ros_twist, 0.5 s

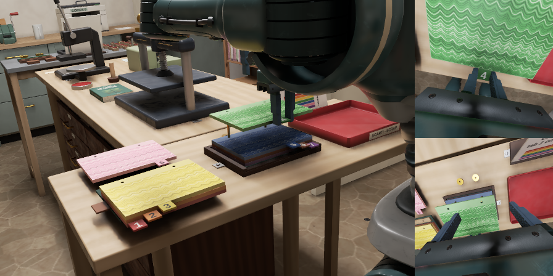R 505 -186 207, 1 -1 -100, -15 -99 0, 110. L 361 -92 116, 0 0 -100, -16 -99 0, 26. Base. Camera -252 615 423, 74 -58 -35, -64 -77 -8

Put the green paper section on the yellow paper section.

right_twist: {linear: {x: 0.000, y: 0.000, z: 0.000}, angular: {x: 0.00, y: 0.00, z: 0.00}}
right_gripper: {position: 0.110}
left_twist: {linear: {x: 0.000, y: 0.009, z: 0.018}, angular: {x: 0.00, y: 0.00, z: 0.00}}
left_gripper: {position: 0.000}
cmd_vel: {linear: {x: 0.000, y: 0.000}, angular: {z: 0.000}}
